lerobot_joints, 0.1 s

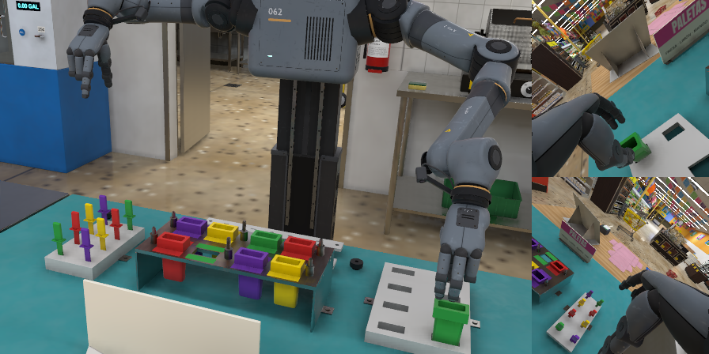R joints -33 83 35 134 70 -64 35, 463 -392 370, 0 0 -100, 100 0 0, 71, tips 17 -13 122, 29 105 124, 6 44 75, -13 40 67. L joints 45 66 -66 81 59 -32 34, 672 379 139, 0 0 -100, -100 8 0, 45, tips 17 -16 123, 26 -77 125, 6 -77 125, -13 -40 67. Torso joints 841. Base. Camera 1538 260 622, -91 -22 -35, -25 97 4
{"right_j1.pos": -32.9, "right_j2.pos": 83.3, "right_j3.pos": 35.1, "right_j4.pos": 134.2, "right_j5.pos": 69.9, "right_j6.pos": -63.6, "right_j7.pos": 35.4, "right_grip.pos": 74, "right_thumb_x.pos": 16.8, "right_thumb_y.pos": -13.0, "right_thumb_z.pos": 121.8, "right_index_x.pos": 29.0, "right_index_y.pos": 104.9, "right_index_z.pos": 123.5, "right_middle_x.pos": 5.6, "right_middle_y.pos": 43.8, "right_middle_z.pos": 75.2, "right_ring_x.pos": -13.1, "right_ring_y.pos": 40.3, "right_ring_z.pos": 66.6, "left_j1.pos": 45.0, "left_j2.pos": 66.2, "left_j3.pos": -66.3, "left_j4.pos": 80.7, "left_j5.pos": 58.6, "left_j6.pos": -32.4, "left_j7.pos": 33.9, "left_grip.pos": 47, "left_thumb_x.pos": 16.8, "left_thumb_y.pos": -15.8, "left_thumb_z.pos": 123.5, "left_index_x.pos": 26.3, "left_index_y.pos": -77.5, "left_index_z.pos": 124.8, "left_middle_x.pos": 5.6, "left_middle_y.pos": -77.2, "left_middle_z.pos": 125.0, "left_ring_x.pos": -13.1, "left_ring_y.pos": -40.0, "left_ring_z.pos": 66.6, "t1.pos": 841.0, "forward.pos": 0.0, "left.pos": 0.0, "turn_left.pos": 0.0}

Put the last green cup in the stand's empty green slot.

{"right_j1.pos": -32.9, "right_j2.pos": 83.2, "right_j3.pos": 35.2, "right_j4.pos": 134.2, "right_j5.pos": 70.0, "right_j6.pos": -63.7, "right_j7.pos": 35.3, "right_grip.pos": 74, "right_thumb_x.pos": 16.8, "right_thumb_y.pos": -12.7, "right_thumb_z.pos": 121.9, "right_index_x.pos": 29.1, "right_index_y.pos": 105.0, "right_index_z.pos": 123.5, "right_middle_x.pos": 5.6, "right_middle_y.pos": 43.6, "right_middle_z.pos": 75.7, "right_ring_x.pos": -13.0, "right_ring_y.pos": 40.3, "right_ring_z.pos": 66.4, "left_j1.pos": 44.5, "left_j2.pos": 65.1, "left_j3.pos": -66.7, "left_j4.pos": 77.6, "left_j5.pos": 60.3, "left_j6.pos": -30.5, "left_j7.pos": 31.1, "left_grip.pos": 47, "left_thumb_x.pos": 16.8, "left_thumb_y.pos": -16.1, "left_thumb_z.pos": 123.5, "left_index_x.pos": 26.8, "left_index_y.pos": -77.6, "left_index_z.pos": 124.8, "left_middle_x.pos": 5.6, "left_middle_y.pos": -77.3, "left_middle_z.pos": 125.0, "left_ring_x.pos": -13.2, "left_ring_y.pos": -40.3, "left_ring_z.pos": 65.9, "t1.pos": 841.0, "forward.pos": 0.0, "left.pos": 0.0, "turn_left.pos": 0.0}
